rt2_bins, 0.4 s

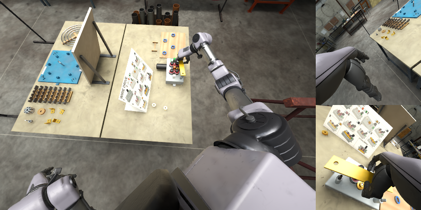R 508 -549 158, -3 -1 -100, 74 67 -2, 18, tips 15 24 109, 23 68 110, 5 44 63, -12 42 56, -28 39 51. L 379 394 288, 0 0 -100, -78 -63 0, 96, tips 15 12 123, 26 -105 124, 5 -106 125, -16 -106 122, -40 -102 103. Base. Camera 199 -34 842, 24 -21 -95, -66 -75 0

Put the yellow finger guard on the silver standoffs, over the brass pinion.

0 132 103 107 117 144 103 248 128 128 128 127 127 127 128 129 128 128 129 127 128 129 128 128 128 128 128 128 128 0 128 128 128 128 128 128 128 128 128 128 128 128 128 128 128 128 128 128
